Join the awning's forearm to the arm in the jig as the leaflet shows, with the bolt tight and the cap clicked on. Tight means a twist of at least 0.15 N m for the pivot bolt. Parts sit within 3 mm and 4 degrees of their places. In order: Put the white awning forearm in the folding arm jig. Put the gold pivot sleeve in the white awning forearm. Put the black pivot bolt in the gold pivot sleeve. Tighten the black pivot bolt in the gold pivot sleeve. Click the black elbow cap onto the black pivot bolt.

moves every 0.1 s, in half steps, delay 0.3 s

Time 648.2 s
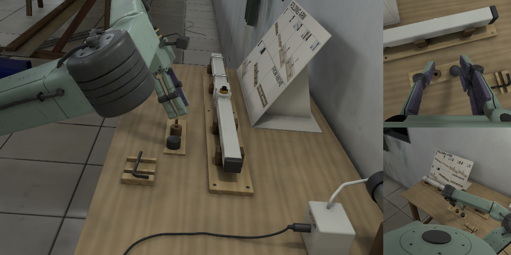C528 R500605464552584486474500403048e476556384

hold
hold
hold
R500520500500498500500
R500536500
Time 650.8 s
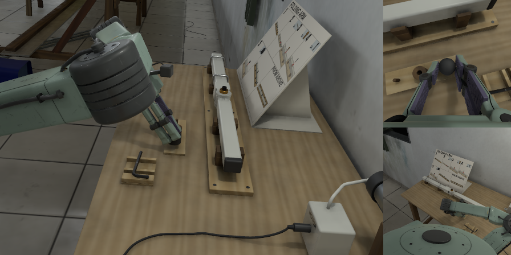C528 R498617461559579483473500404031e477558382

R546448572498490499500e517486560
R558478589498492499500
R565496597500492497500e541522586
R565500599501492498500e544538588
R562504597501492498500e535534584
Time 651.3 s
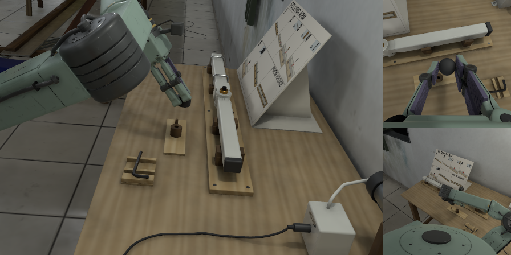C528 R503596469559580487479500402031e475551387

R564502598501490498500
R562502597502490497500
R557506588502492497500
R542516567
R527524543501496498500
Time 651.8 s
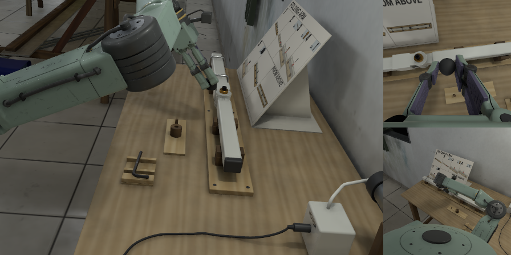C528 R520595494559580490485499401031e483557410

R513520520
R505510506501498498500
hold
hold
R500510500
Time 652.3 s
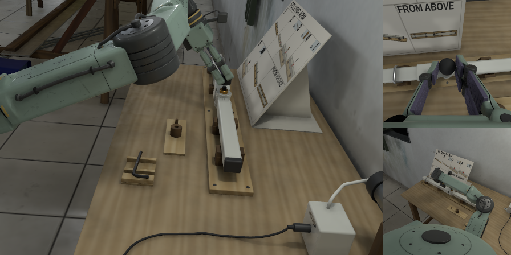C528 R529599509560580493489500401031e485560424

R500520500
R500526500
R500524500
R498524499
R498524499
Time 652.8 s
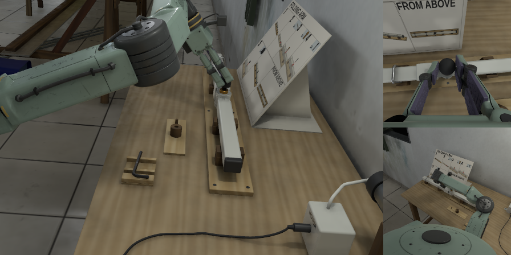C528 R529601509561579494490500401031e485561423

R500524500
R500530500
hold
R500530500
hold
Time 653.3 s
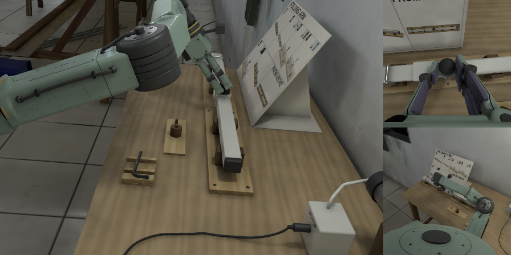C528 R529605509562578494490500401031e486563423

hold
R500522500
R500512500
R500504500
R500498500
R500496500
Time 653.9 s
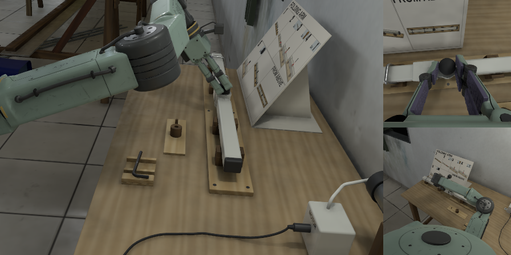C528 R529606509563578494490500401031e486563423

hold
hold
R498496499500500500519
hold
hold
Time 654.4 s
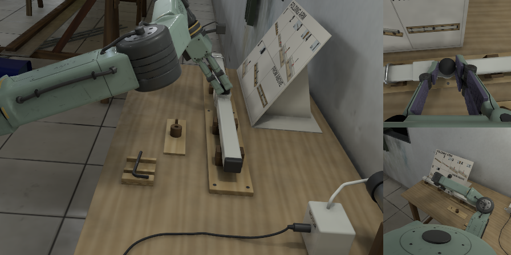C528 R529605509561579494490500400031e486563423

hold
hold
hold
R498490499
R494472495
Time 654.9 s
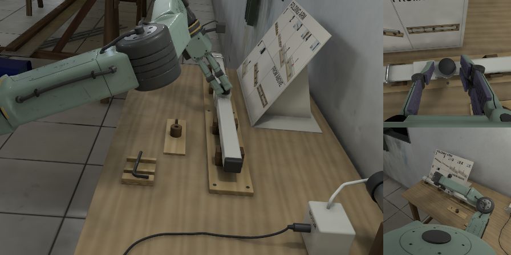C528 R529605509561579494490500400050e486562423

R482452487500500500530
R468440476
R457438467
R449442464
R454452465
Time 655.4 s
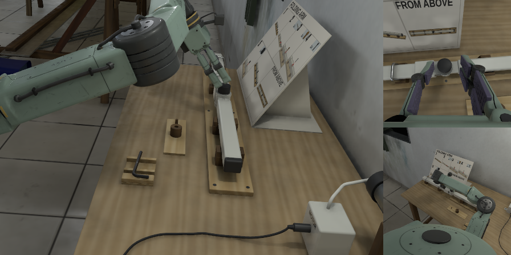C528 R527598507561579494490500400052e485560422

R463464472
R478478483
hold
R497498498
hold
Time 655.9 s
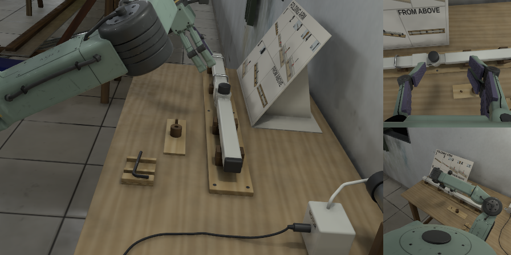C528 R516586499561579494490500400080e481552414

hold
hold
hold
hold
hold
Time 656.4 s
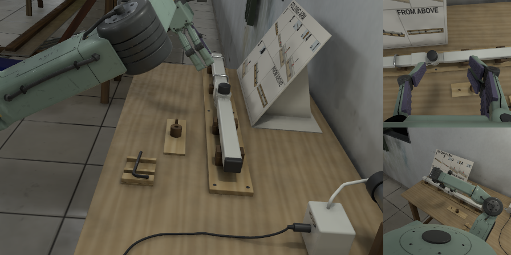C528 R515585499561579494490500400080e481551413

hold
hold
hold
hold
hold
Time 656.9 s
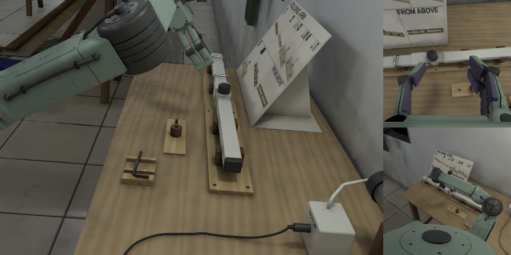C528 R515585499561579494490500400080e481551413

done
